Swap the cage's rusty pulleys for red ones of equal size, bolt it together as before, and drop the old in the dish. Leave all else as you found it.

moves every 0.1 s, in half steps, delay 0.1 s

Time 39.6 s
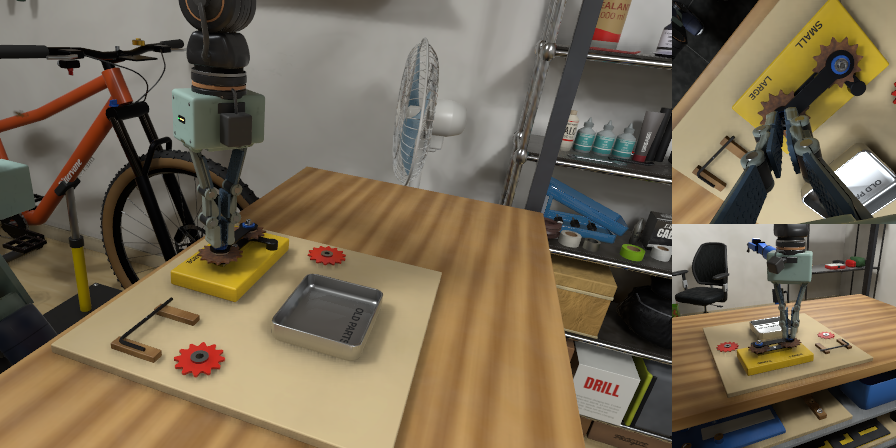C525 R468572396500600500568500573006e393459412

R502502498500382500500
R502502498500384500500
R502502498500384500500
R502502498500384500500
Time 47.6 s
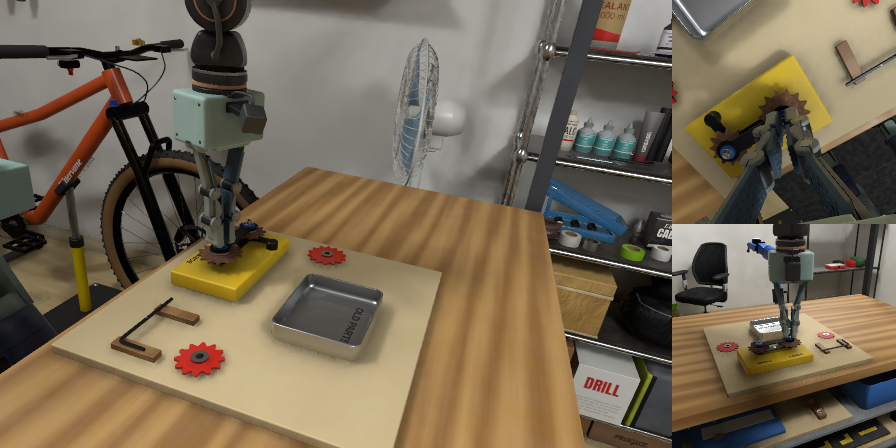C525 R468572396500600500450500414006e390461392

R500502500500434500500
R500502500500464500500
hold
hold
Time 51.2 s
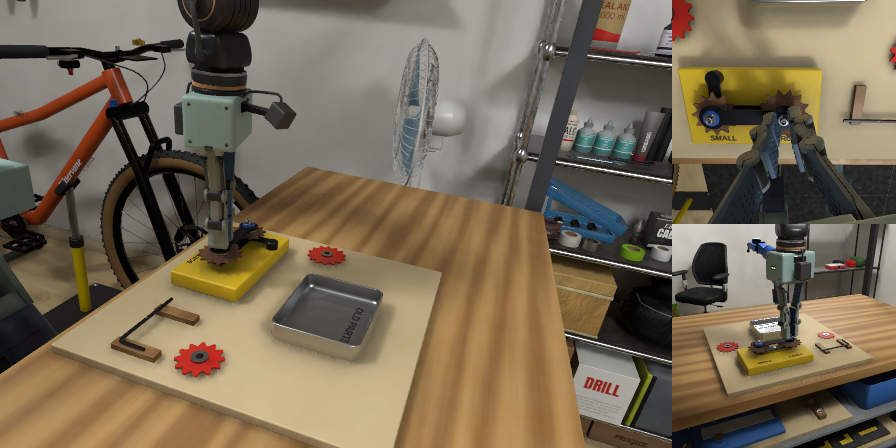C525 R468572396500600500491500400011e396463427

R500502500500478500500
R500502500500448500500
R500502500500418500500
R500502500498394500500
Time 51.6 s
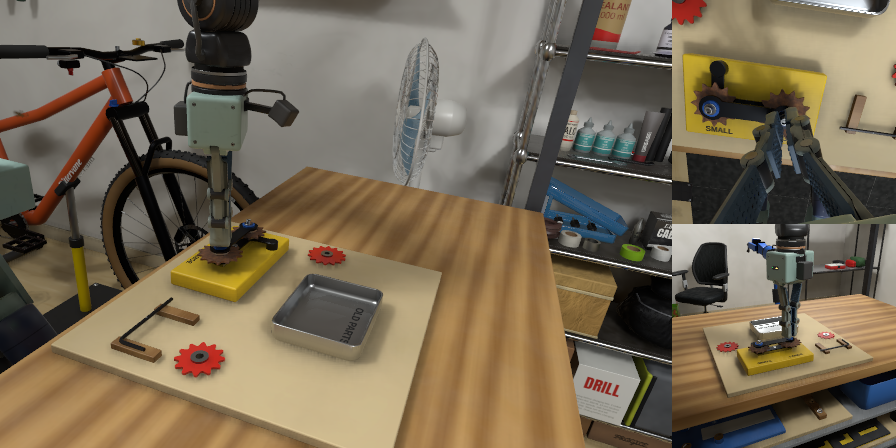C525 R468572396500600500517500401006e396462426

R500502500500386500500
R500502498500384502500
R500502498500382502500
R500502498500382500500
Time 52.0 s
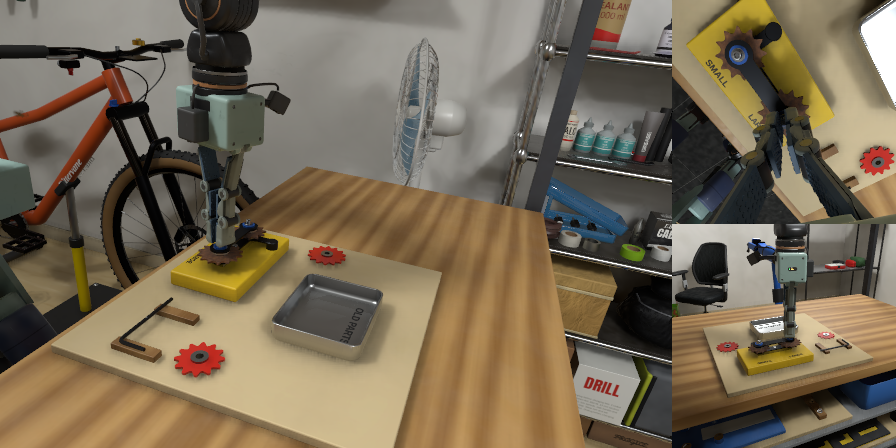C525 R468572396500600500591500460006e394460418

R500502498500384500500
R500502498500384500500
R500502498500382500500
R502502498500384500500
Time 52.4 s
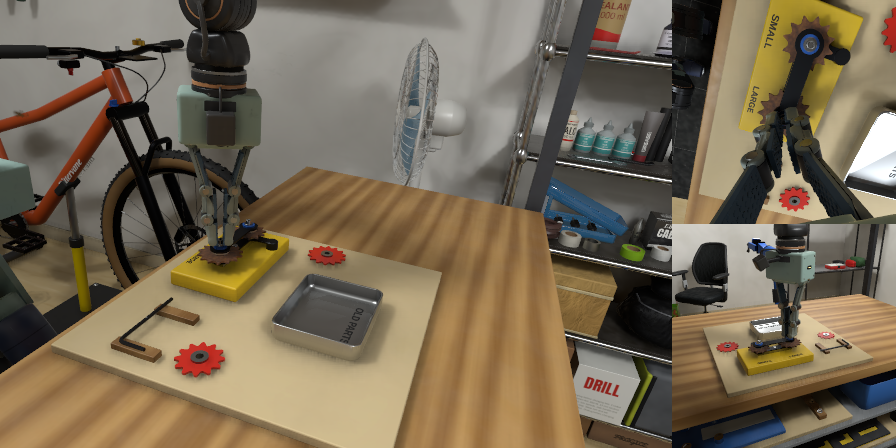C525 R468572396500600500589500546006e393459413

R502502498500384500500
R502502498500384500500
R502502498500382500500
R502500498500382500500
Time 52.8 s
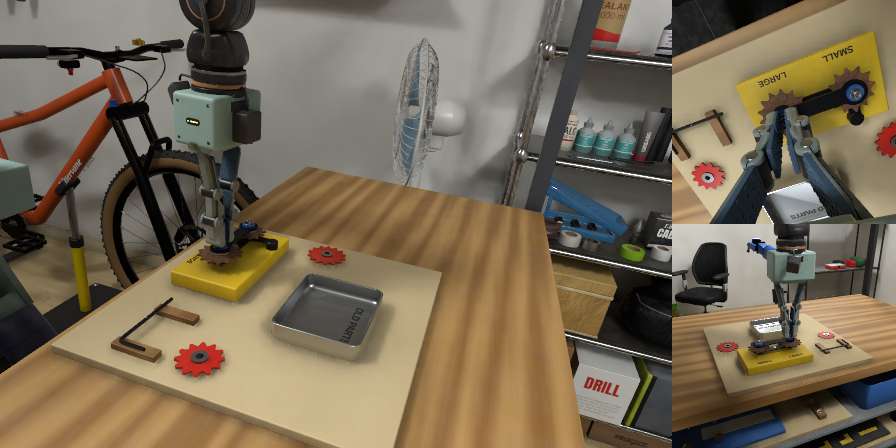C525 R468572396500600500531500595006e392459409

R502500498500382500500
R502500500498384500500
R502500500498384500500
R502500500500382500500
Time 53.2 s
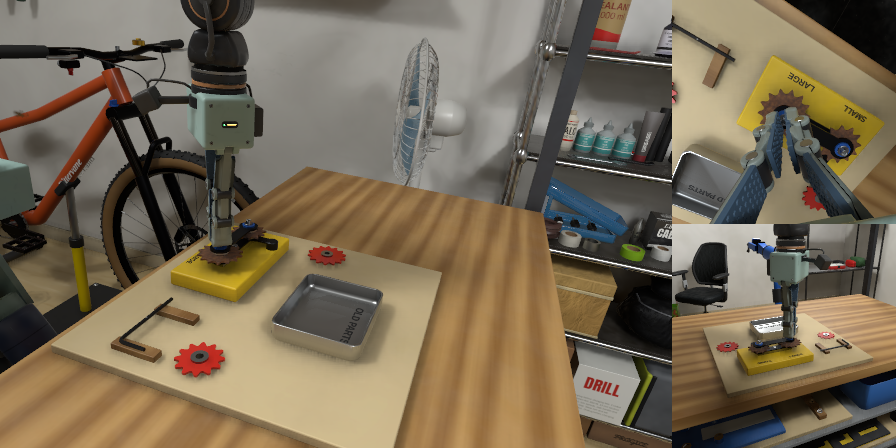C525 R468571396500600500436500577006e391459403

R502500500500382500500
R502502500500384500500
R502502500500382500500e500502482
R502502500500384500500
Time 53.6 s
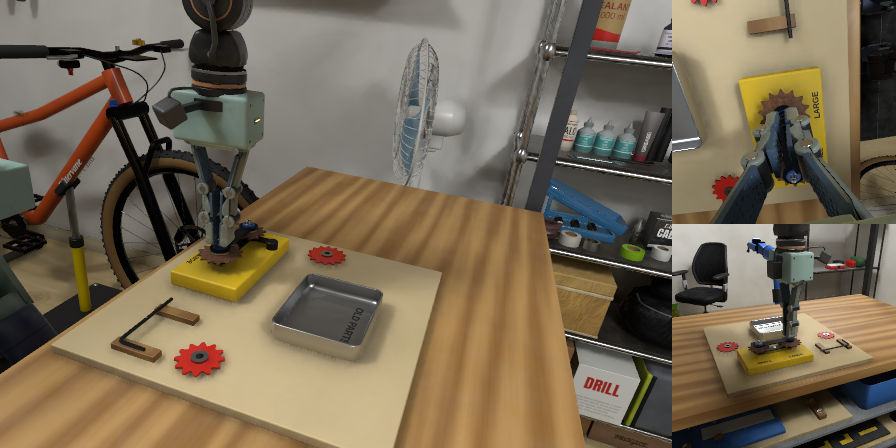C525 R468571396500600500401500510006e391459399

R502502500500382500500
R502500500500382500500
R500500500500382502500
R500498500500386500500
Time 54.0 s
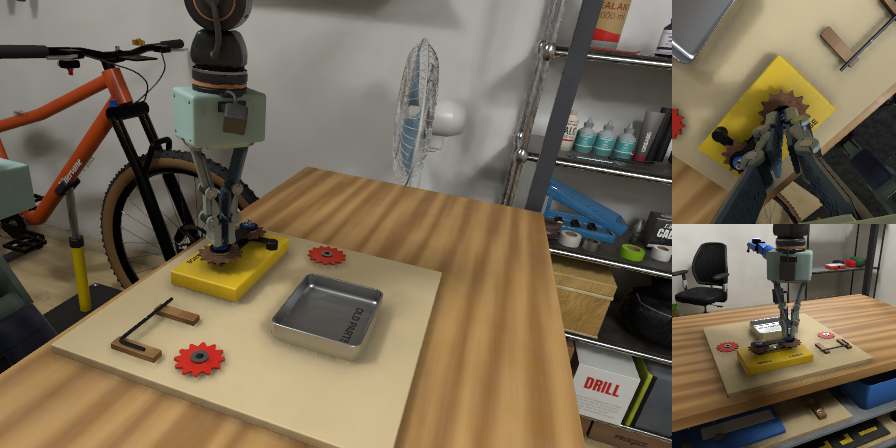C525 R468571396500600500438500421006e390460392

R500498500500408500500
R500498500500436500500
R500498500500464500500
hold
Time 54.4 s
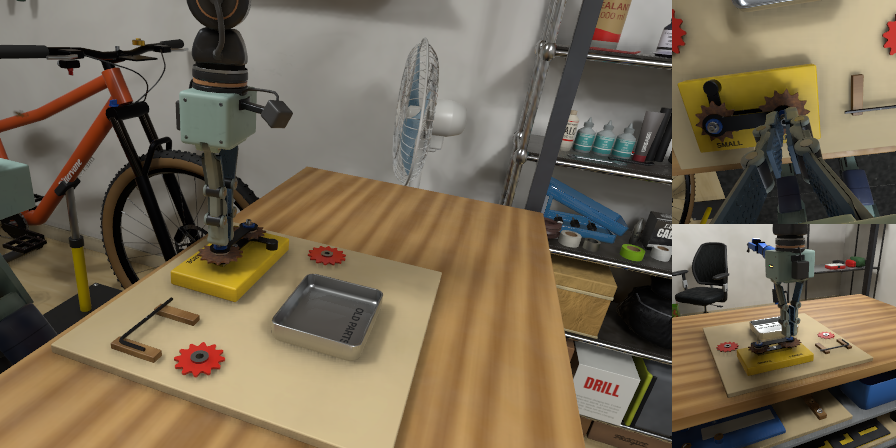C525 R468571396500600500484500401006e390461389

hold
hold
R500484500
R500470500500504500500
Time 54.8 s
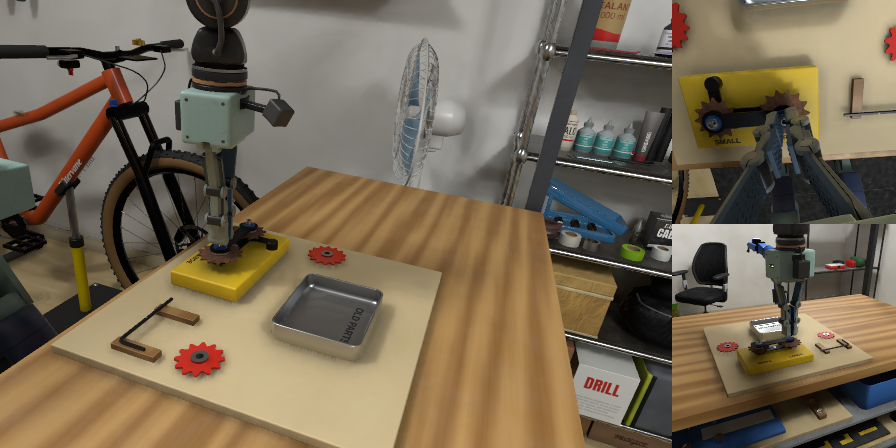C525 R468570396500600500486500401006e390461389

R503470494500522500500
R505482486500544500500
R508492481500570500500
R510498477500588500500
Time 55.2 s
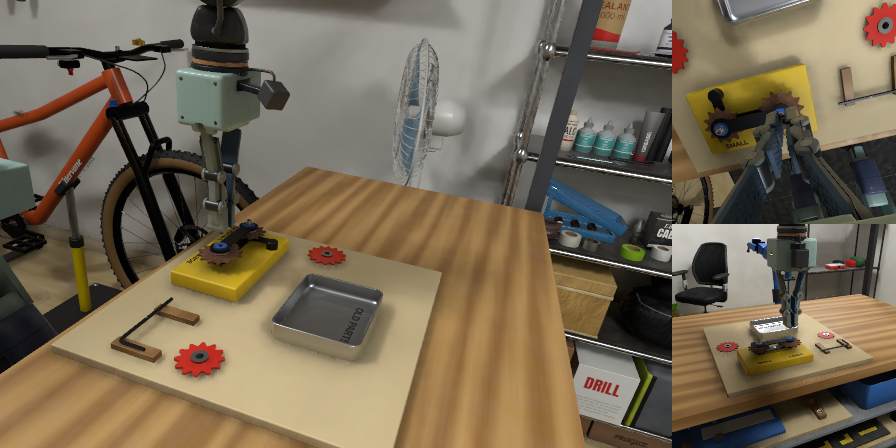C525 R469565393500600500455500411006e388460391

R511500473500594500500
R511500473500596500500
R511500473500596500500
R511500473500596500500
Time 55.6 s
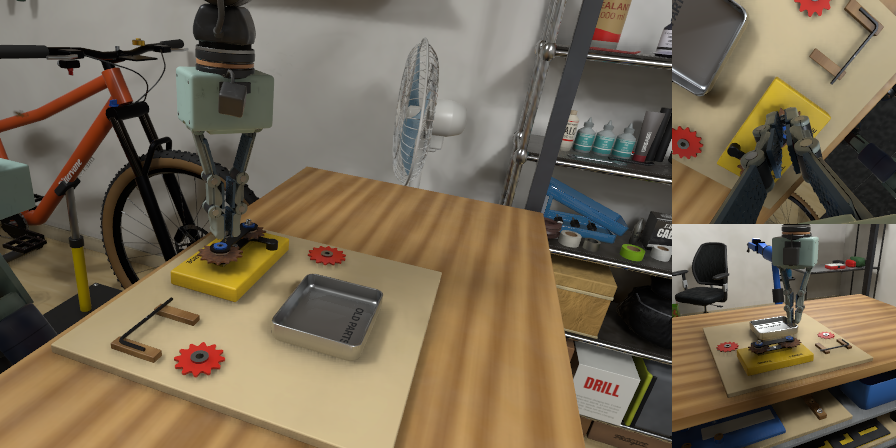C525 R471565388500600500411500455006e390460392

R511500473500596500500
R511500475500596500500
R511500473498596500500
R511502473498596500500
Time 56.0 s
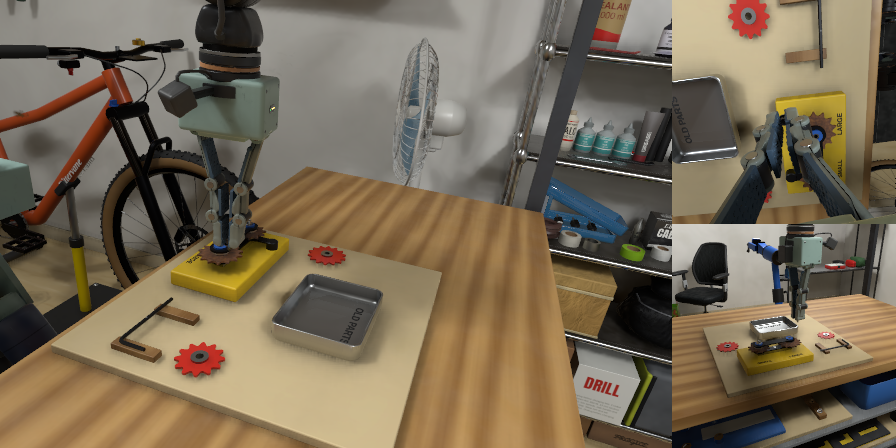C525 R474565382499600500404499527006e393462394

R511510473500596498500
R511522473500596498500
R511536473500596500500
R511546475500594500500
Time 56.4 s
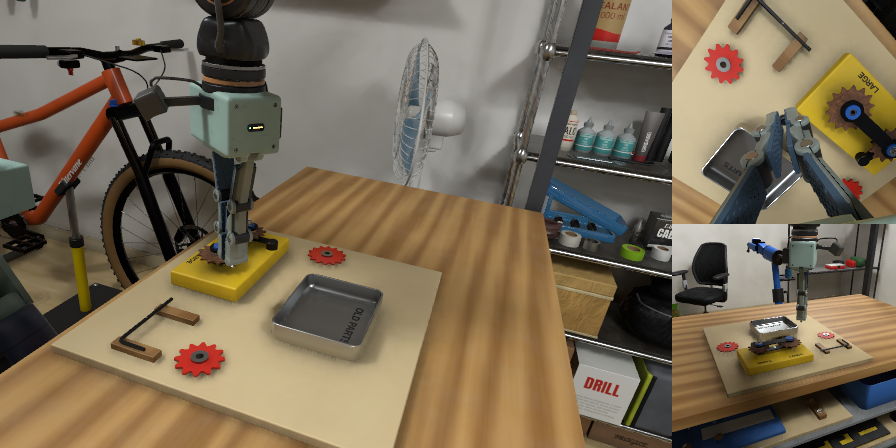C525 R476568376500600500446500584006e397464395

R510550477498582500500
R508546483498566500500
R505542490500538498500
R500538496500514498500
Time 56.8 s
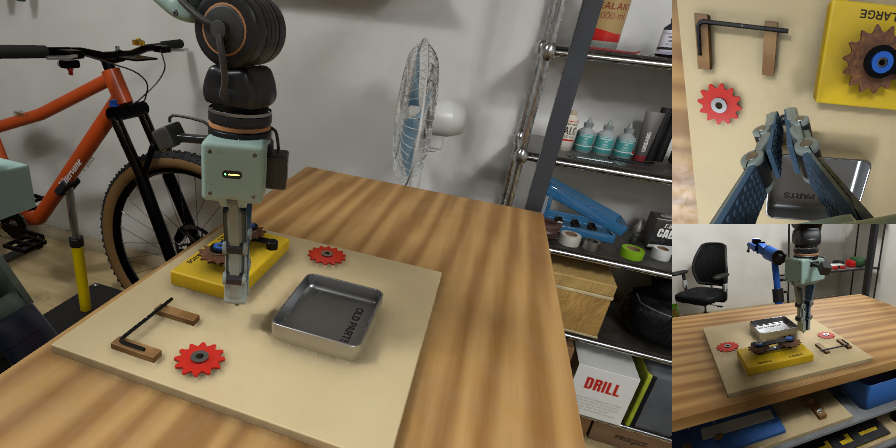C525 R478579372499600500500500600006e403469396

R498526498
R500518502
hold
R500502500
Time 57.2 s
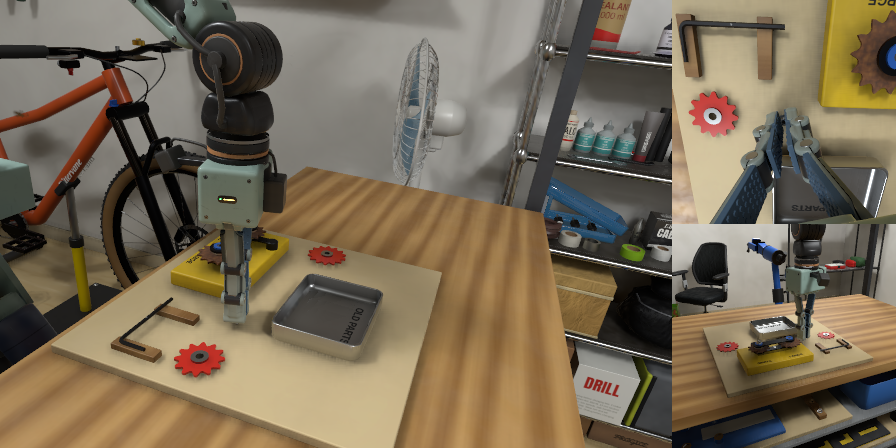C525 R478584372500600500503500600006e405471395

hold
hold
R500502500500500500510
R500502500500500500504
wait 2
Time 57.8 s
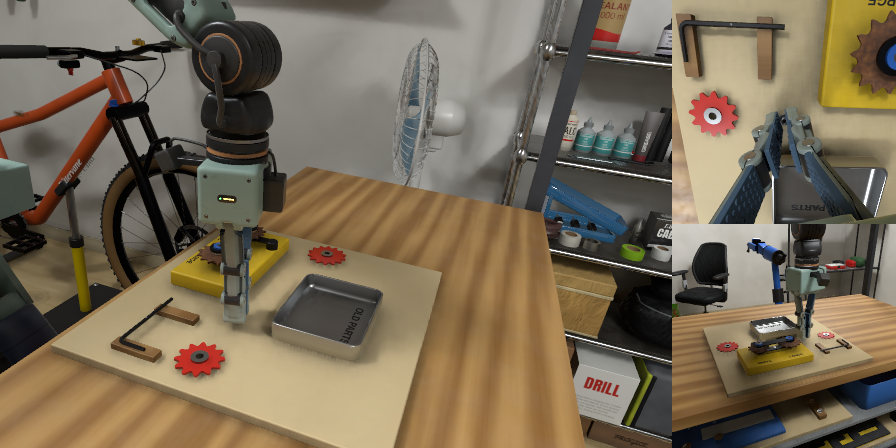C525 R478584372500600500503500600010e405470395

R500500500
R500498500
R500494500
R502492500
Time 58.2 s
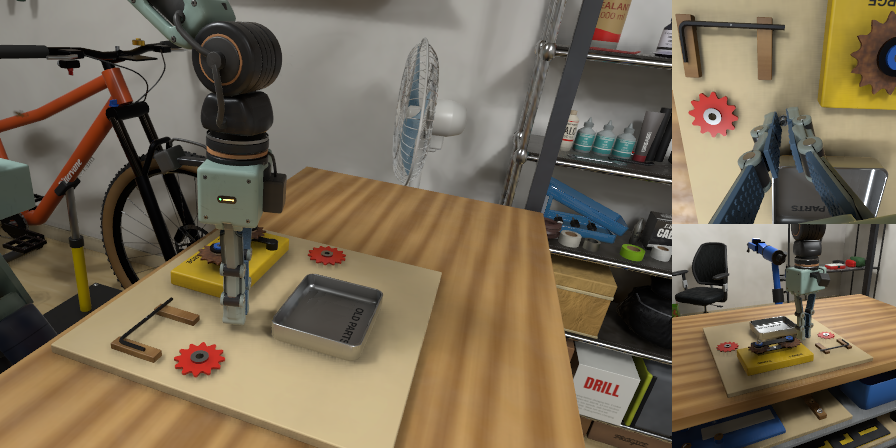C525 R478584372500600500503500600010e405470396

R502484502500502500500
R499472506500510500500
R497456514500530500510
R497444526500556500500
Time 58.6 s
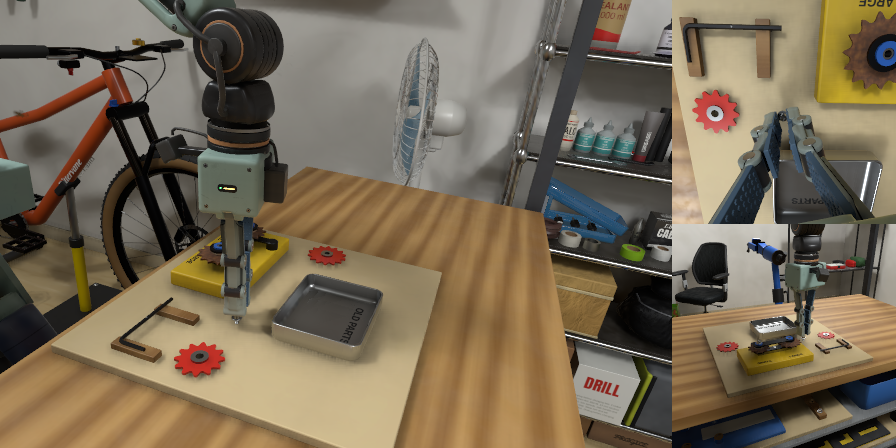C525 R478580372500600500506500600010e404469396

R498446538500576500500
R497460546500590500500
R495478548502598500500
R495492548502600500500
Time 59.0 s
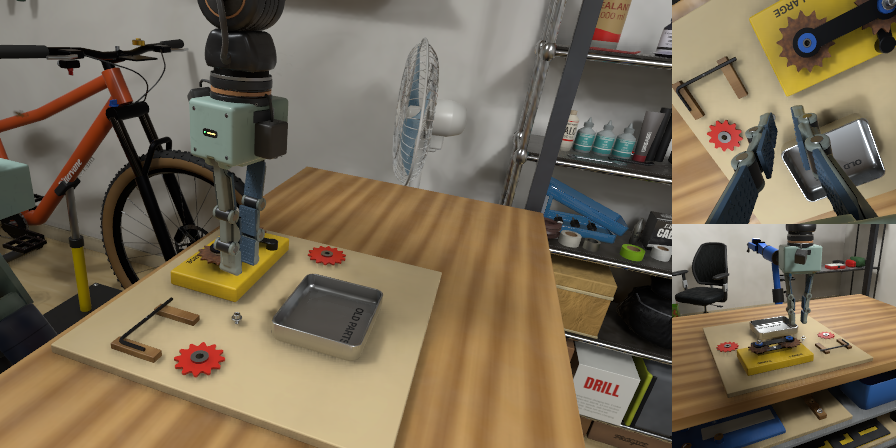C525 R478569380500600500557500582020e400465404

R497498548500600500500e499498548
R497500550500600500500
R497500550500600500500
R495500546502600500500
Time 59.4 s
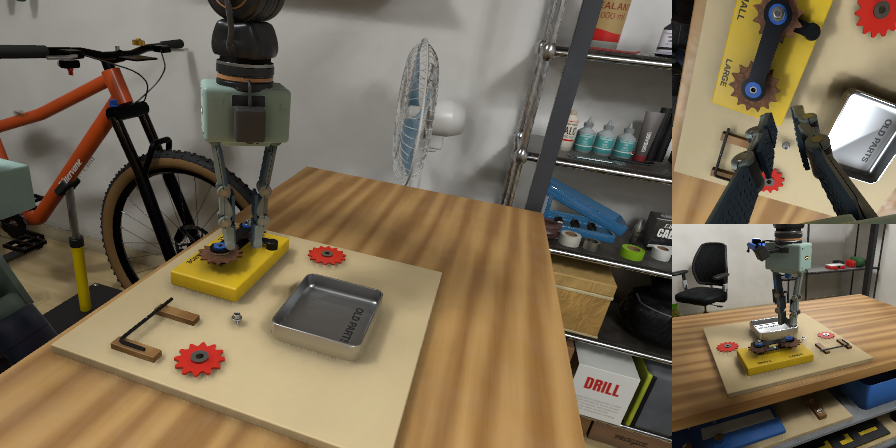C525 R477568391500600500598500521020e399463414

R495500548502600500500
R497500548500600500500
R497500548500600500500
R495502548500600500500
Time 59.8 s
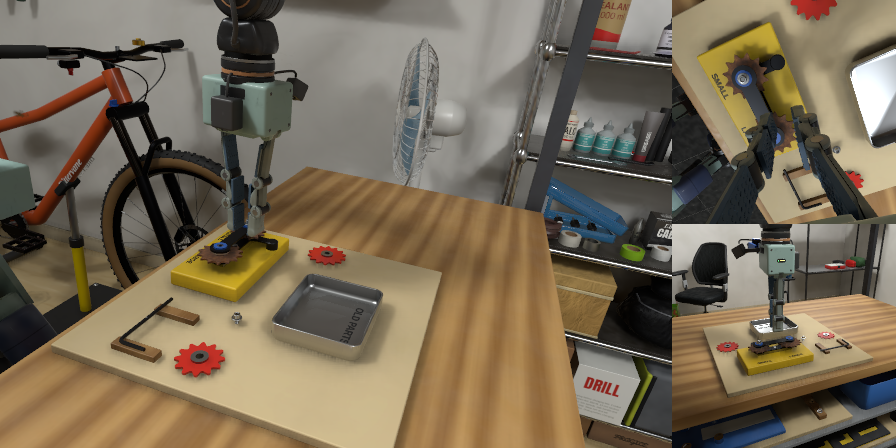C525 R476568403500600500579500439020e397463425

R495500546500598500500
R497500546500594500500
R498502536502574500500
R498504522500548500500
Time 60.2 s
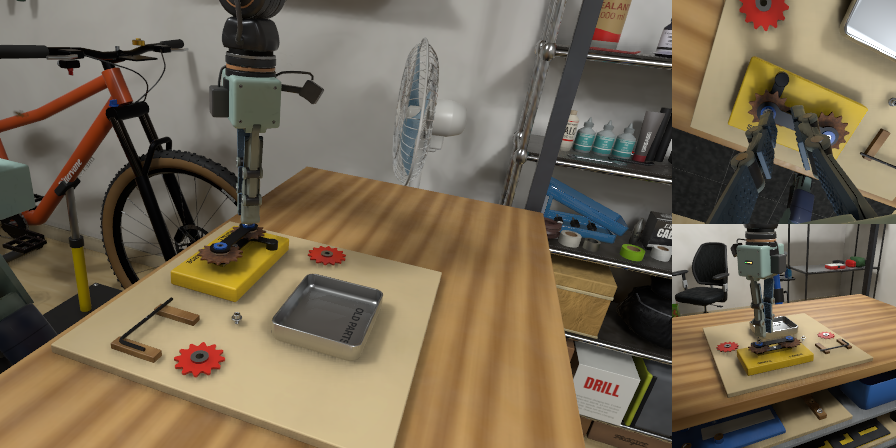C525 R475568413500600500520500402020e396464433

R499502510500526500500
hold
R500500500
R500500500500500500500
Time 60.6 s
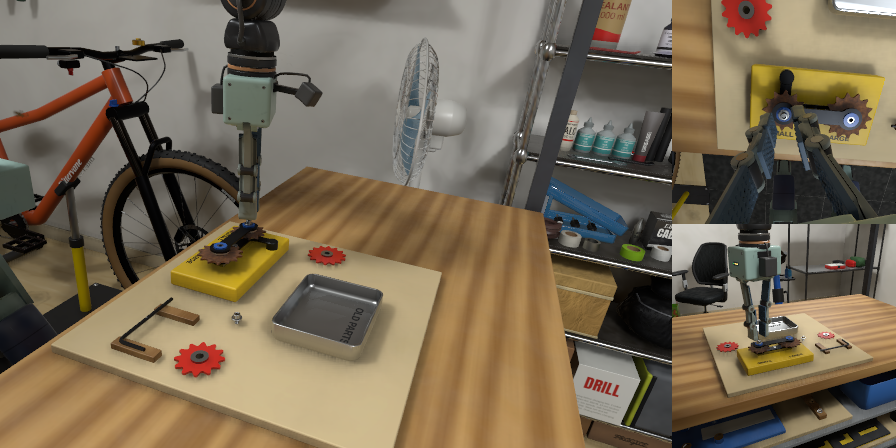C525 R474569415500600500503500400020e396464435

hold
hold
R500510500500498500490
R500518502500496500500
R500520502
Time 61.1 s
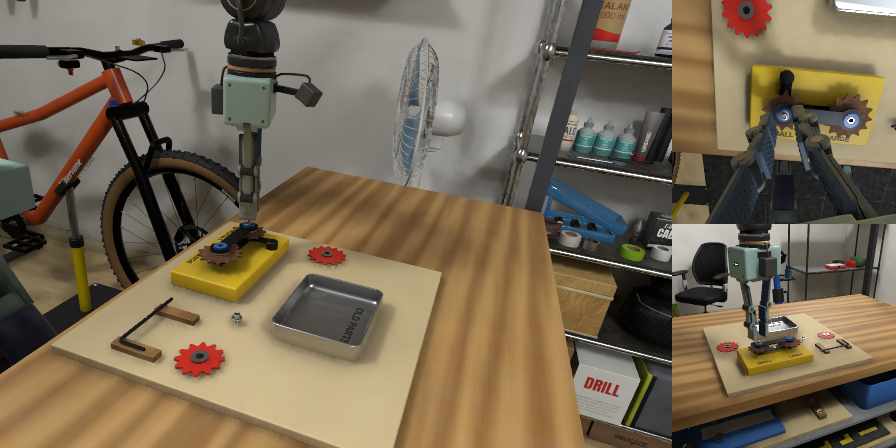C525 R474570415500600500504500400014e397465435

R498516500
R498510500
hold
hold
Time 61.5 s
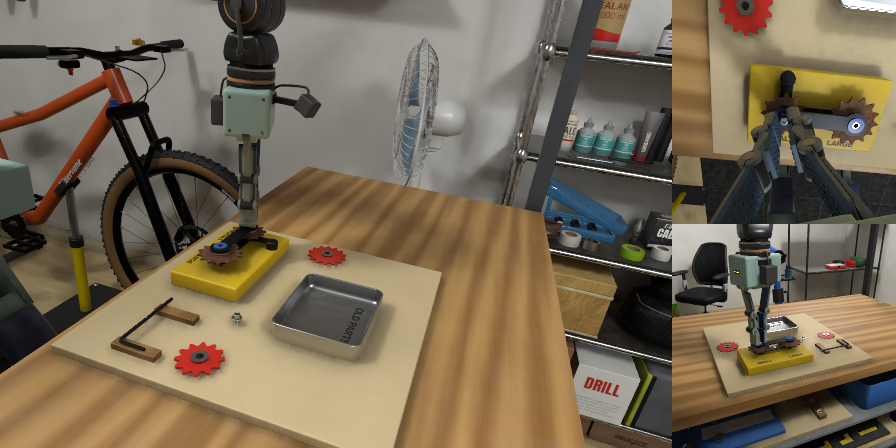C525 R474572415500600500504500400010e397465435

R500504500500500500495
R500504500500500500495
R500504500500500500495
hold
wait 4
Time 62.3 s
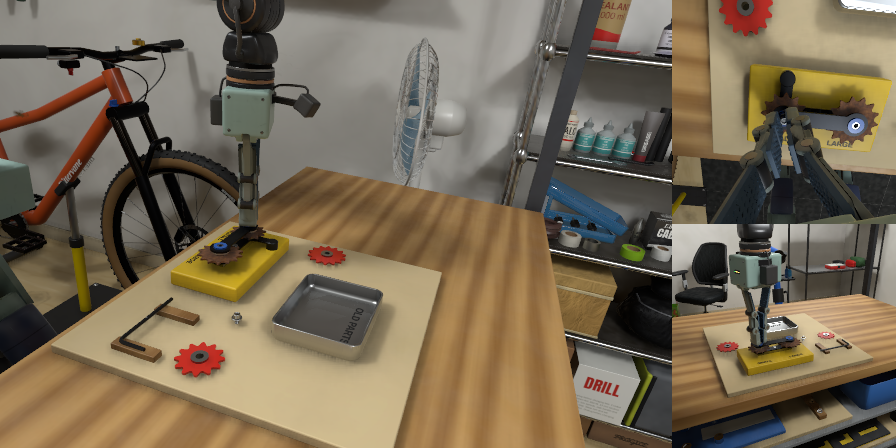C525 R474572415500600500504500400007e397465435

hold
hold
hold
hold
R500504500500474502500
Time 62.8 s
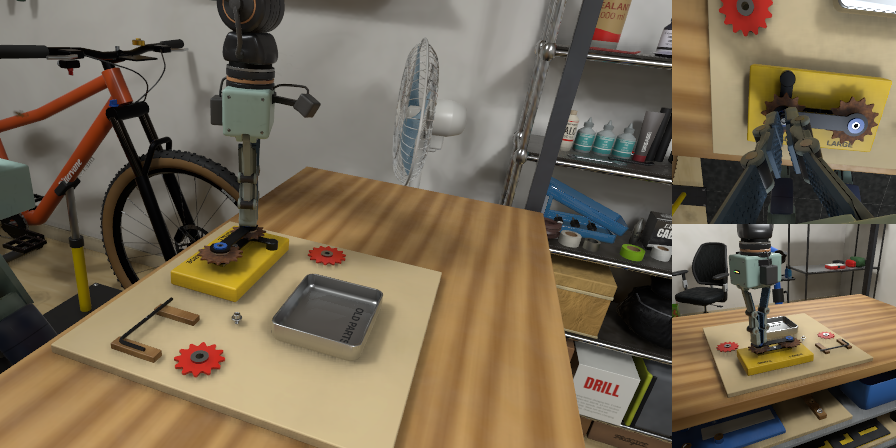C525 R474572415500600500504500400006e397465435

R500504500500446502500
R500504500500416500500
R500504500500394500500
R500504500500384502500
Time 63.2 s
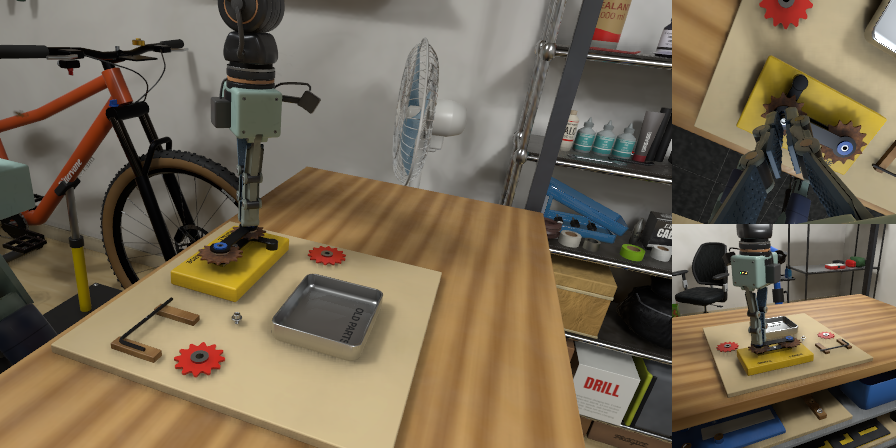C525 R474572415500600500559500419006e397464430

R500504500500382502500
R500504500500380500500
R500504500500380500500
R500502500500380502500
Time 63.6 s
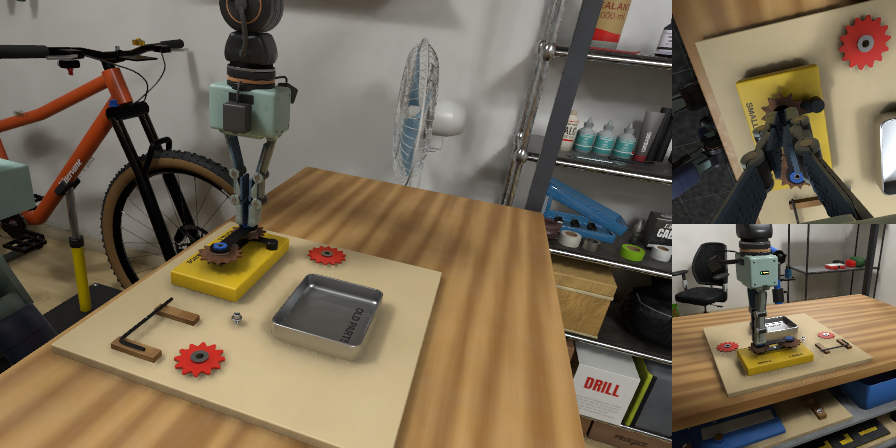C525 R474572415500600500599500484006e396463425

R500502500500380502500
R500502500500380500500
R500502500500380500500
R500502500500380502500
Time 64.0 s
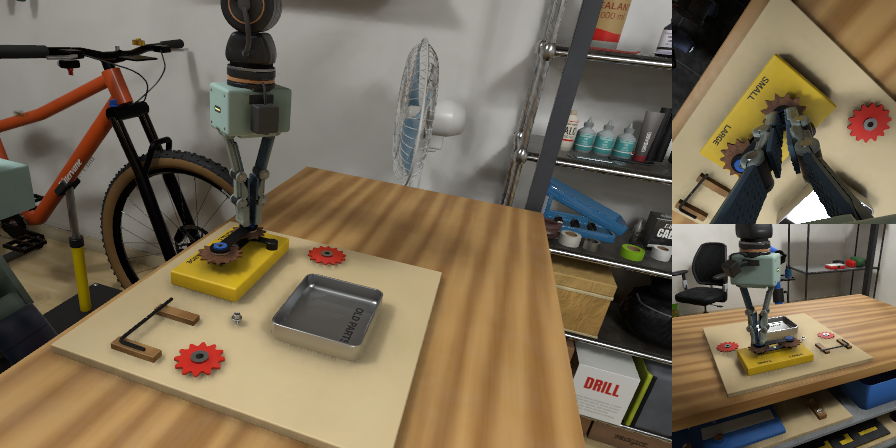C525 R474572415500600500574500567006e396462419

R500502500500380502500
R500502500500380500500
R500502500500382500500
R500502500500380502500
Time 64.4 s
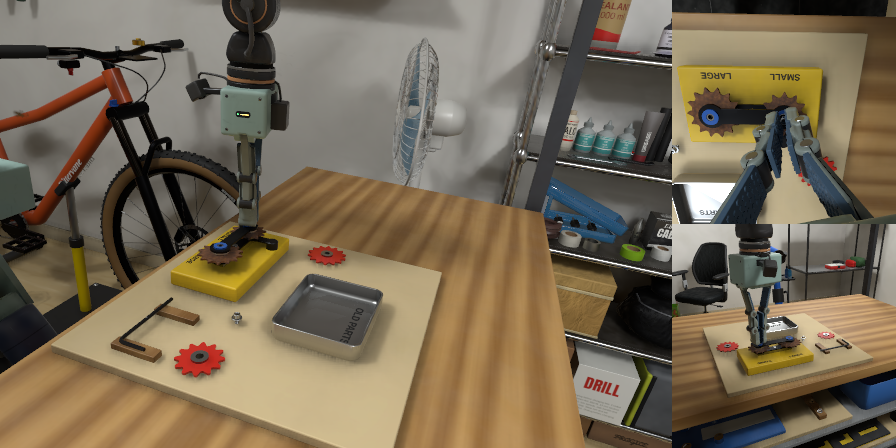C525 R474572415500600500493500600006e396461414

R500502500500382502500e504502482
R500502500500382500500
R500502500500382500500
R500502500500382502500
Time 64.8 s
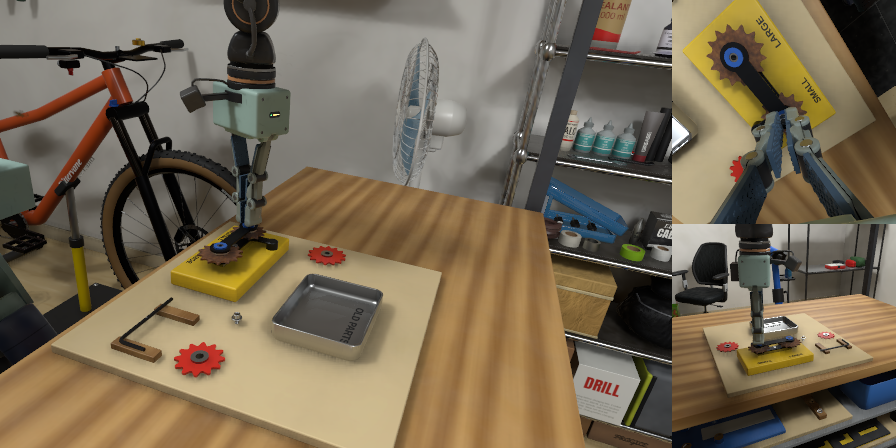C525 R474572415500600500412500547006e396462407

R500502500500382502500
R500502500500382500500
R500502500500382500500
R500502500500382500500
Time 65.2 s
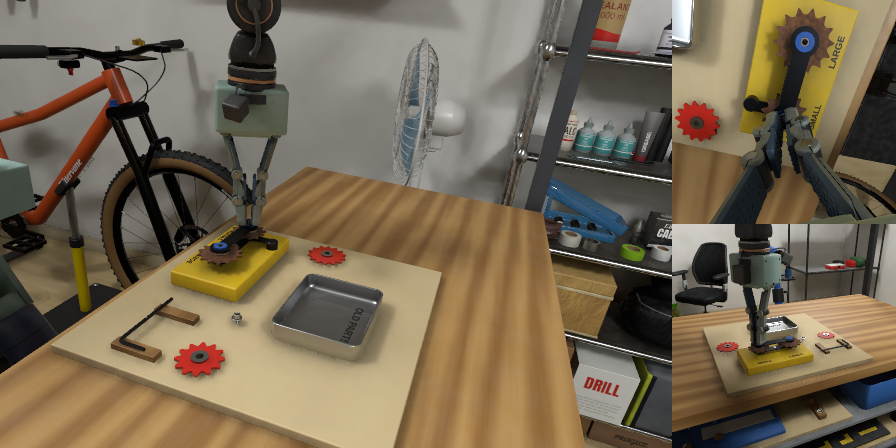C525 R474572415500600500405500470006e397462403

R500502500500382500500
R500502500500382500500
R500502500500388500500
R502502500500408500500
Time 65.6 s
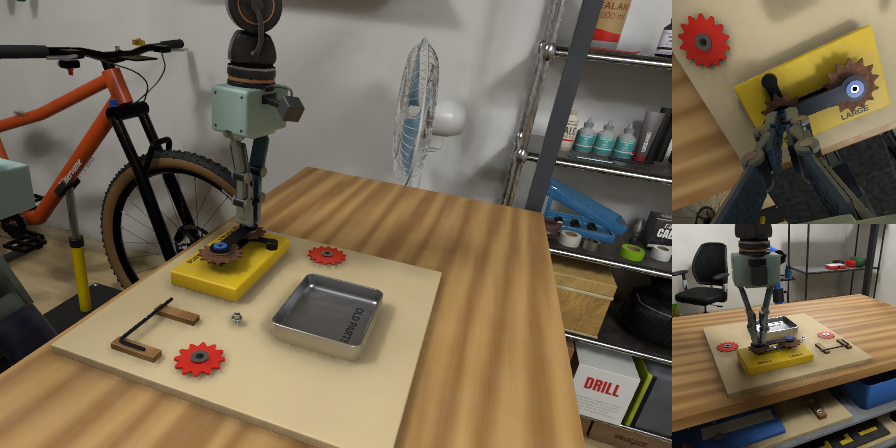C525 R474572415500600500463500407006e397464397

R502502500500434502500
R502502500500464500500
hold
hold
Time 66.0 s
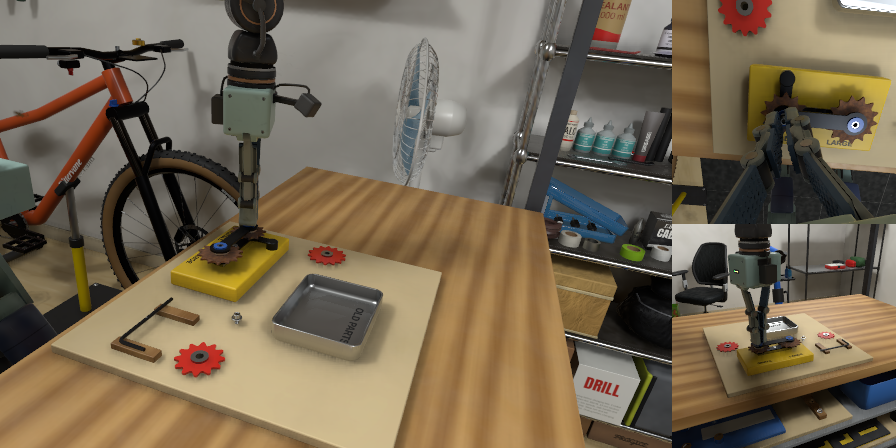C525 R474572415500600500505500400006e398465393

R500500500502526500507
R500498500502554500500
R500500500500584500500
R502498500500608500500
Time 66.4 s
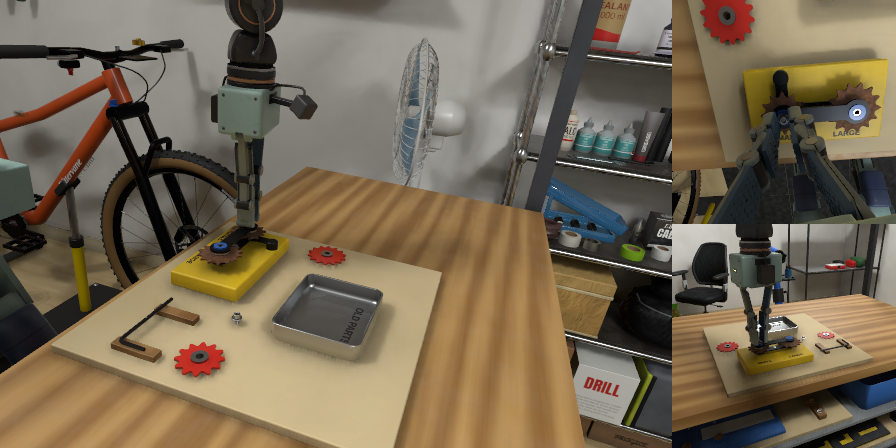C525 R474572415500600501478500403013e397465394

R500498500500618500500
R500500500500616500500
R500500500500616500500
R500500500500618500500
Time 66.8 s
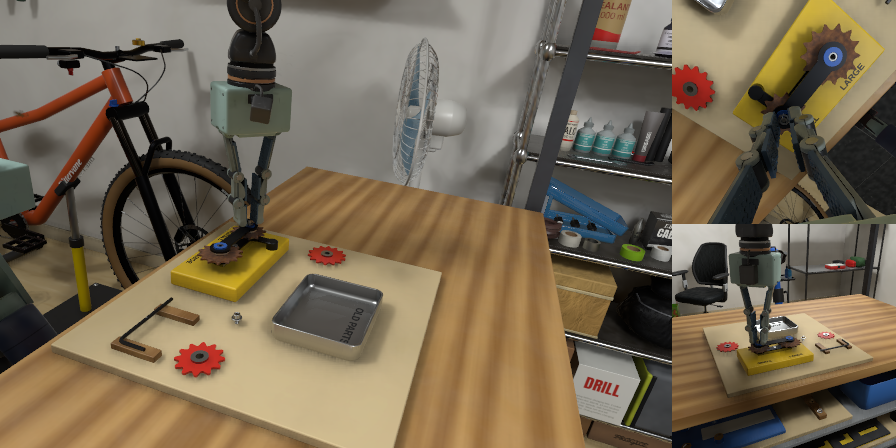C525 R474572415500600500411500455013e397463400

R500500500500618500500
R500500500500618500500
R500500500500618500500
R500500500500618500500
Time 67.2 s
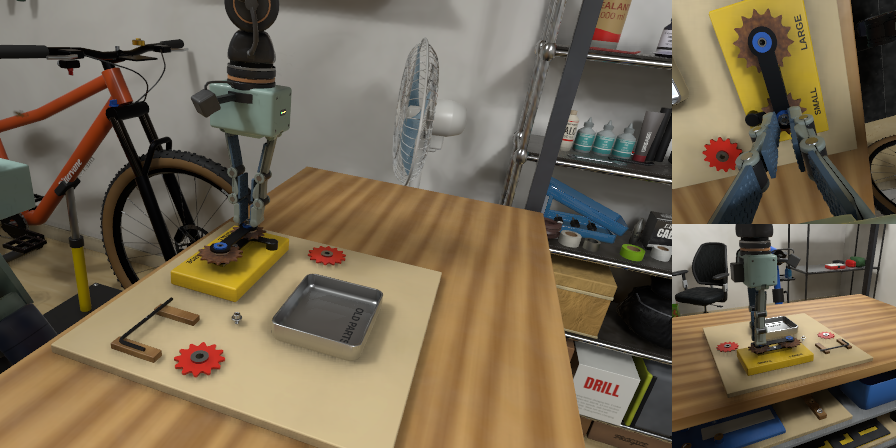C525 R474572415500600500409500542013e396462406

R500500500500616500500
R500500500500618500500
R500500500500618500500
R500500500500616500500
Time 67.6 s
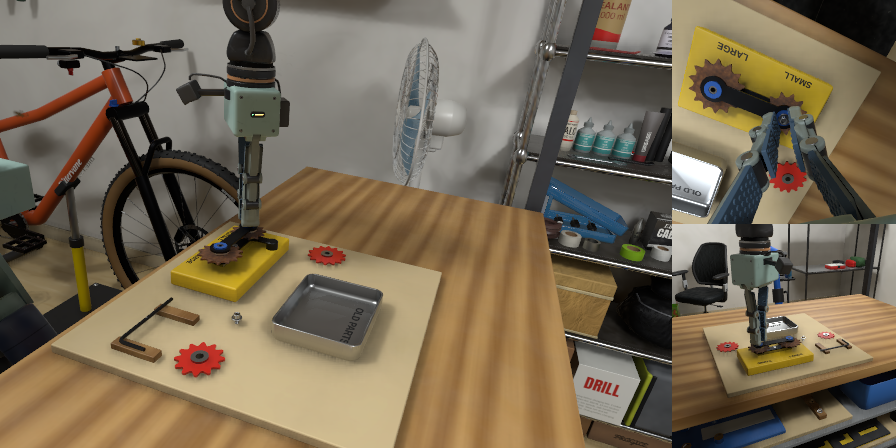C525 R474572415500600500477500597013e396461411

R500500500500616500500
R500500500500618500500
R500500500500618500500
R500500500500616500500
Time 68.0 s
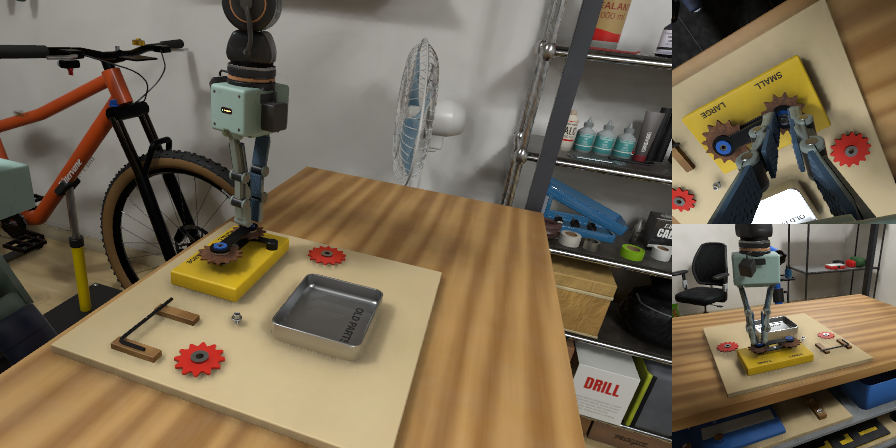C525 R474572415500600500561500579013e396461417

R500500500500616500500e501504532
R500500500500616500500
R500500502500618500500
R500502500500618500500
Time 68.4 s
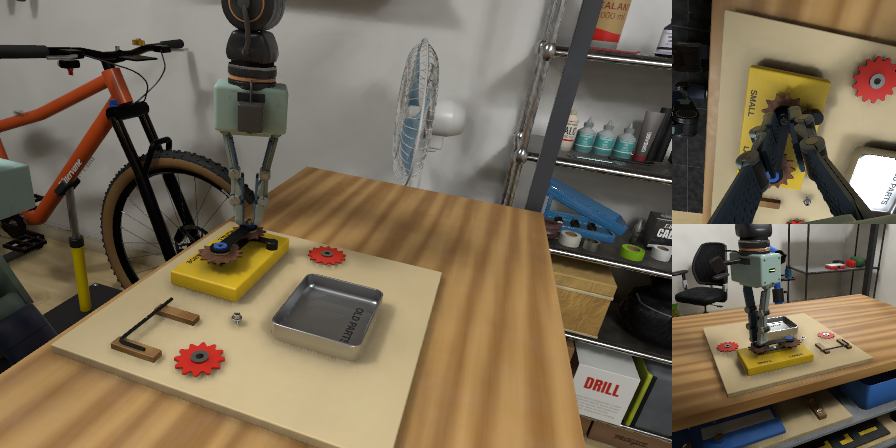C525 R474572415500600500600500502013e396462423

R500502500500618500500
R500500500500616500500
R498500500500616500500
R498502500500612500500
